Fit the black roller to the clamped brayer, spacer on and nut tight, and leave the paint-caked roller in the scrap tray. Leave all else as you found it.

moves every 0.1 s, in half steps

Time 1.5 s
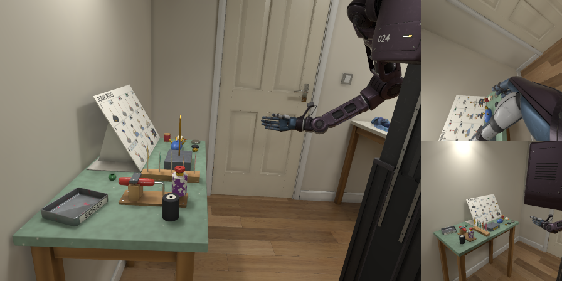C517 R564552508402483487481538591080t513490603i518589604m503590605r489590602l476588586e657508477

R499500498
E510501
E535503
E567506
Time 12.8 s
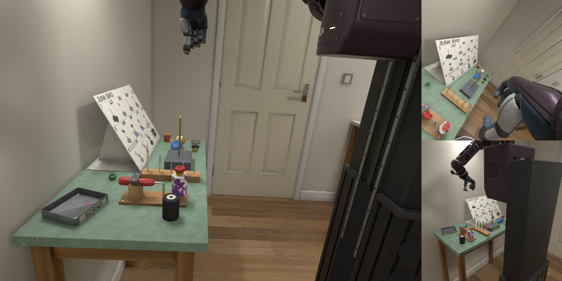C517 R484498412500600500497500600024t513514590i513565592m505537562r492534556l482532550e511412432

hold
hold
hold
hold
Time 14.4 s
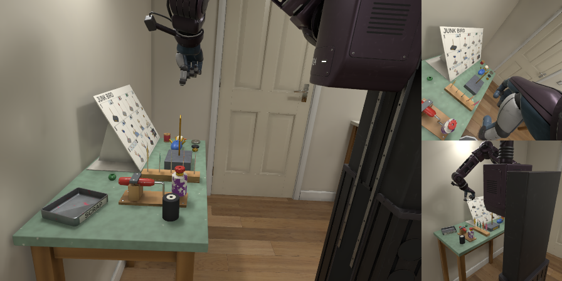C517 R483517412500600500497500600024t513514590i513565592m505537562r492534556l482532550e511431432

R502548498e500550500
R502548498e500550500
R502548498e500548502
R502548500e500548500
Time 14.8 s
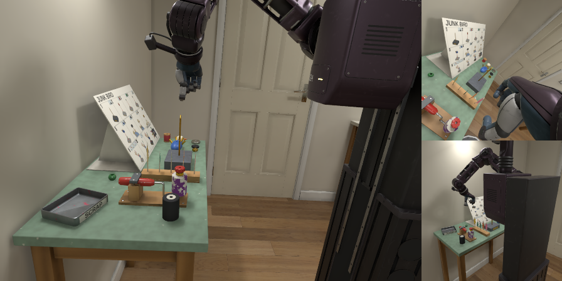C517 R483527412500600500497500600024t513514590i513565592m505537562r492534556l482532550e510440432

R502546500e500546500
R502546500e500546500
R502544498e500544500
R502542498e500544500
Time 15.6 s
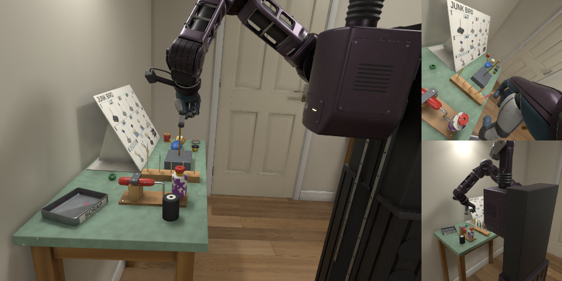C517 R483544412500600500497500600024t513514590i513565592m505537562r492534556l482532550e510458432

R502546500e500548500
R502544498e500546500
R502546498e500546500
R502544498e500546500
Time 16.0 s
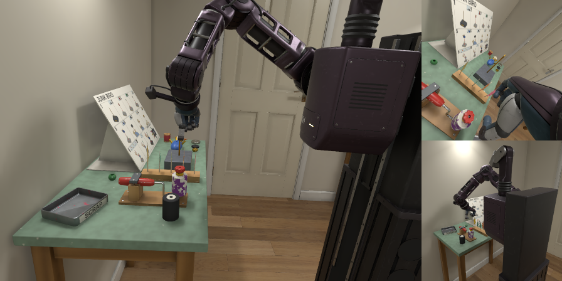C517 R483553412500600500497500600024t513514590i513565592m505537562r492534556l482532550e510466432

R502548498e500548500
R502544498e502546500
R502542500e502546502
R502534500e504540504
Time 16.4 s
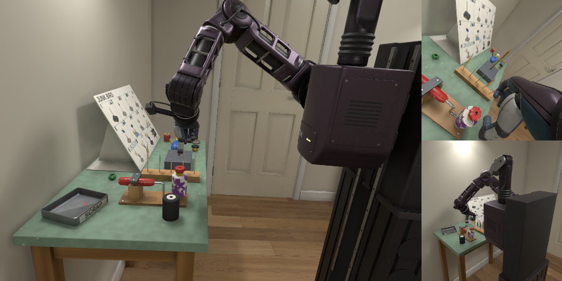C517 R483561412500600500497500600024t513514590i513565592m505537562r492534556l482532550e511475432

R502526500e504532502
R502516498e502520500
hold
hold
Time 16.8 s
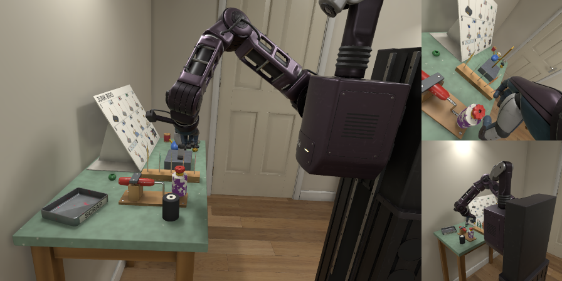C517 R483565412500600500497500600024t513514590i513565592m505537562r492534556l482532550e511479432

hold
R500506500500496500500
R500512500500488500500e495508507
R502520500500480500500e489514513
R502526500500472500500
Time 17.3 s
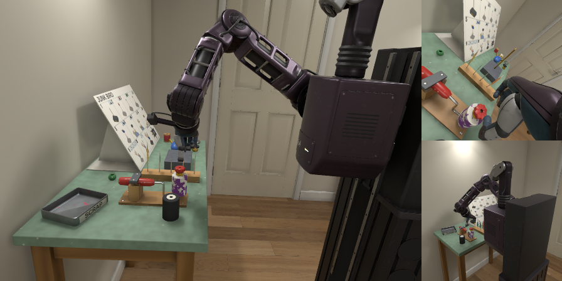C517 R483567412500600500490500600024t513514590i513565592m505537562r492534556l482532550e510481433

R502530500500468500500
R502532500500468502500
R502532500500474502500
R502530500500484500500e489522507
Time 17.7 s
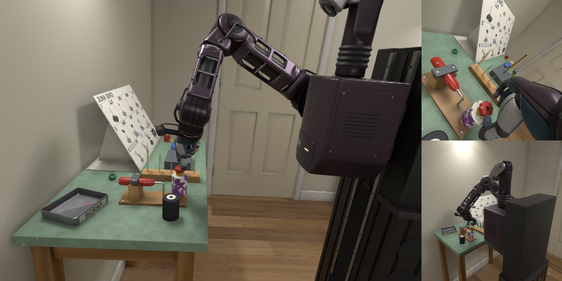C517 R483573412500600500471500596024t513514590i513565592m505537562r492534556l482532550e509483434

R500526498500492500500
R500522498
R500514498
hold
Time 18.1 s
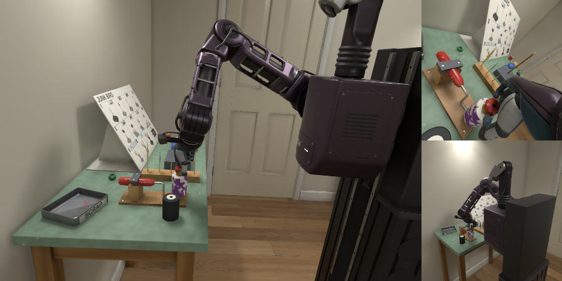C517 R482577412500600500468500595024t513514590i513565592m505537562r492534556l482532550e507486434

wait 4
R502498500
hold
hold
R500500500
hold
hold
Rt501503500i501495500
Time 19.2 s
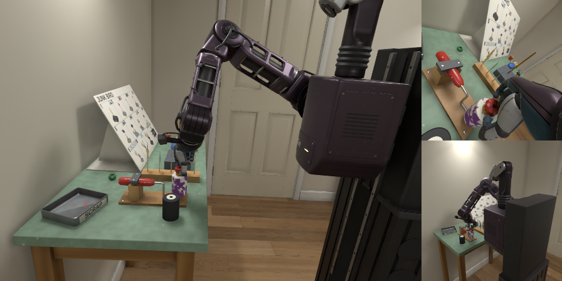C517 R482577412500600500468500595024t513514590i513565592m505537562r492534556l482532550e507486434

hold
R504500498i501495500
Rt500502500i500495500
Rt500502500i500495500
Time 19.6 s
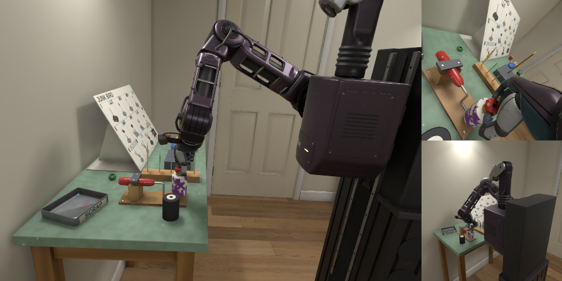C517 R483577412500600500468500595018t514517590i514559592m505537562r492534556l482532550e507486434

Rt500503500i500495500
Rt500504500
Rt500499500i500499499
Rt501508497i502491495m500500499r500500498
Rt502517493i504483490m500500497l501501498
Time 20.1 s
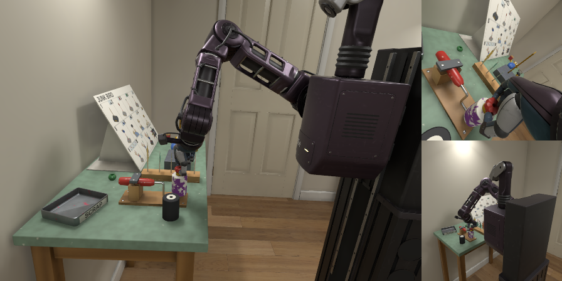C517 R483577412500600500468500595013t514520590i515555591m505537561r492534555l482532550e507486434

Rt503523490i505479487r500500497
R500498498m500500497
R498498498500496500500t502522489i501479487m500500497r500500498l500500498
R500498498500492500500i504479488r500500498
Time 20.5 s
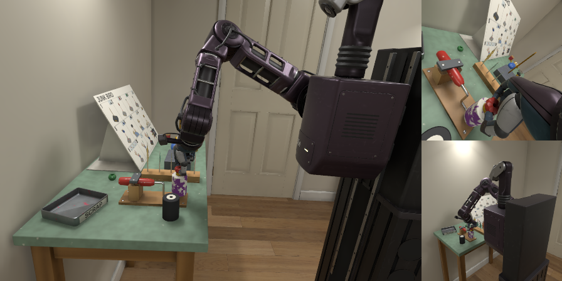C517 R482577412500600500467500594011t514522590i515555591m505537557r492534552l482533547e507487434

R500498500500484500500m501500497r500500498l500500498
R500498500500476500500
R500498500500468500500m500500498r500500498l500501498
R500500500500462500500
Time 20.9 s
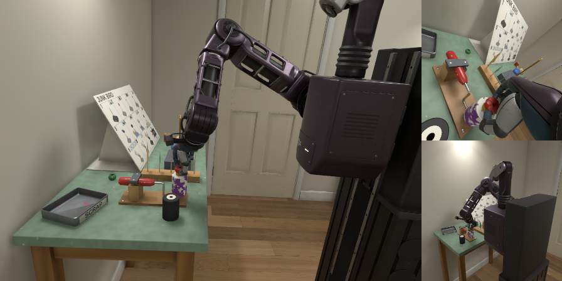C517 R483577412500600500452500588011t517522591i514555591m505537555r492534550l482534545e508485436

R498500500500458500500m500501498r500500498l500501498
R498500498500456500500
R498500498500454500500e500500534
R498500498500452500500t497521489i505478486r500501499l500501499
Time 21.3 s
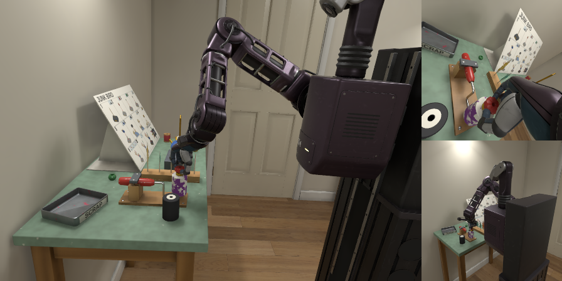C517 R483577413500600500430500571011t519522590i514555592m506538553r492534549l482535543e508484439

R498500498500452500500e497510549
R498500498500454500500e498516553
R498500498500452500500e497522563
R498500498500446502500r499501499e499526568
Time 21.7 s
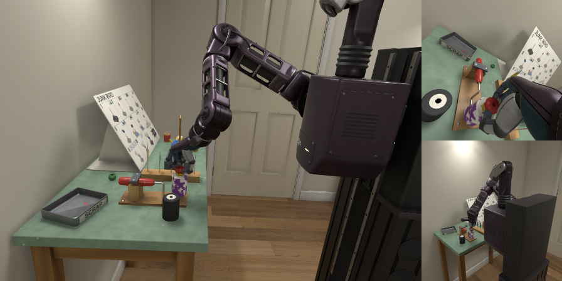C517 R482577412500600500412500547011t516522591i514555591m506538553r492535548l482535543e508487449

R498500498500440502500
R498500500500438500500
R500500500500438500500e516516569
R500500498500438500500e515532583
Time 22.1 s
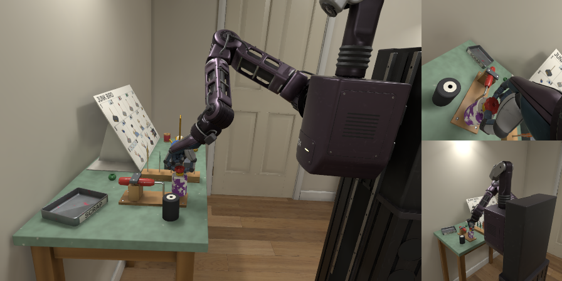C517 R482577412500600500400500509011t516523591i514555592m506538553r491535547l482536543e509489460

R500500498500450500500e512538573
R500498500500470500500
hold
hold
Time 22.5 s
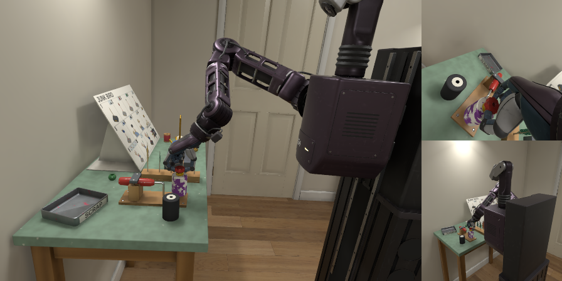C517 R482577412500600500400500491011t516523591i514555592m506538553r491535547l482536543e511494470

hold
R500500500500480500500t499517491i504480489r500501500e509516529
R500500498500454500500t498515492i503482491e518536558
R500500500500424500500t498513493i503484492e534554585
